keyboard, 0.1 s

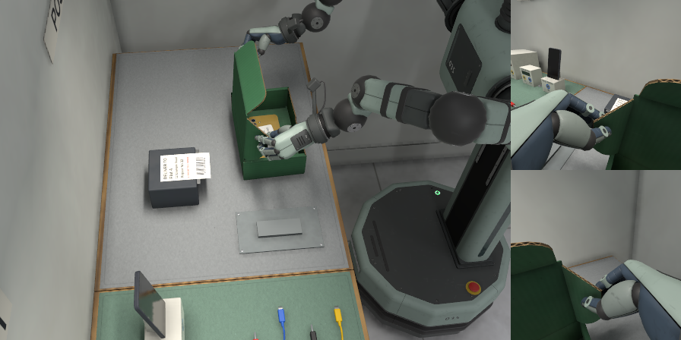R -20 974 1098, -52 59 -62, -78 -3 62, 0, tips 13 32 104, 14 42 105, 3 42 104, -11 41 102. L 21 969 834, -67 59 46, 58 3 81, 0, tips 14 -32 104, 22 -41 105, 4 -42 105, -10 -42 102. Base. Camera 1935, 1 79 61, 100 -1 0

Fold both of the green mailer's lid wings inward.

R> d4 s6 e4 index 0 -1 -1 L> d2 f1 w6 q4
